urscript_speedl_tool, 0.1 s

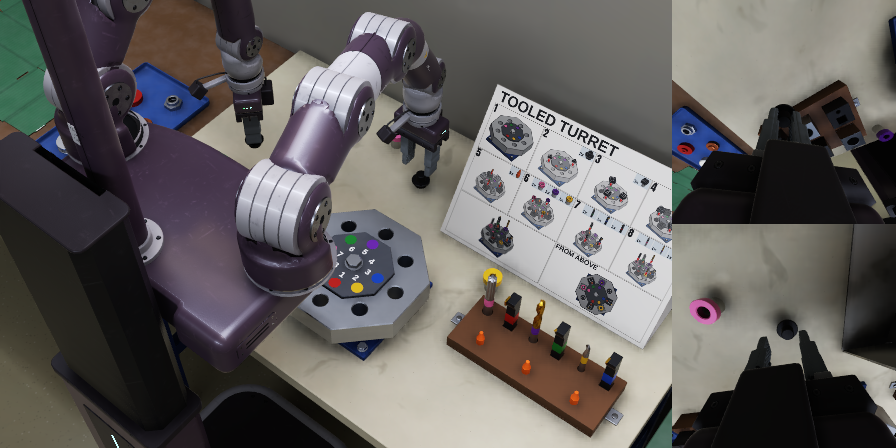R 109 1300 1214, 0 100 -1, 77 0 -64, 42. L -206 1226 1233, 0 100 0, 9 0 -100, 18. Base. Camera 1362, -3 77 63, 100 4 0

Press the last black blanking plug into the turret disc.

speedl(in_tool([0.000, 0.000, 0.000, 0.00, 0.00, 0.00]), a=5) # right
rq_move(141) # right
speedl(in_tool([0.000, 0.000, 0.000, 0.00, 0.00, 0.00]), a=5) # left
rq_move(231) # left
set_base([0.000, 0.000, 0.00])
